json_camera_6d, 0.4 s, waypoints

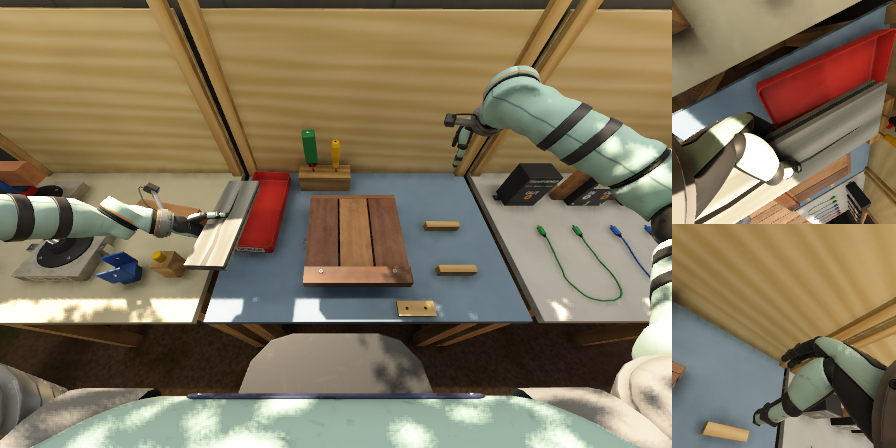R 307 -183 571, -1 59 81, 32 -77 56, 71, tips 12 -3 105, 18 81 106, 3 81 106. L -285 -12 581, 93 -29 23, 1 -61 -79, 15, tips 13 -25 104, 19 -53 105, 4 -53 106. Base. Head 0 52. Camera 1456, 0 -58 -81
{"right": {"position": [0.307, -0.183, 0.571], "rotation": [-0.947, -0.265, 0.180, 0.320, -0.766, 0.558], "gripper": 0.071, "thumb": [0.012, -0.003, 0.105], "index": [0.018, 0.081, 0.106], "middle": [0.003, 0.081, 0.106]}, "left": {"position": [-0.285, -0.012, 0.581], "rotation": [-0.371, -0.734, 0.570, 0.005, -0.615, -0.789], "gripper": 0.015, "thumb": [0.013, -0.025, 0.104], "index": [0.019, -0.053, 0.105], "middle": [0.004, -0.053, 0.106]}, "base": [0.000, 0.000, 0.000], "head": [-0.001, 0.908]}

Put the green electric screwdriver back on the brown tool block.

{"right": {"position": [0.310, -0.182, 0.572], "rotation": [-0.947, -0.265, 0.179, 0.320, -0.766, 0.558], "gripper": 0.072, "thumb": [0.012, -0.003, 0.105], "index": [0.018, 0.082, 0.106], "middle": [0.003, 0.081, 0.105]}, "left": {"position": [-0.272, -0.037, 0.623], "rotation": [-0.360, -0.790, 0.496, 0.199, -0.584, -0.787], "gripper": 0.000, "thumb": [0.017, -0.053, 0.091], "index": [0.016, -0.030, 0.094], "middle": [0.004, -0.044, 0.101]}, "base": [0.000, 0.000, 0.000], "head": [0.001, 0.906]}
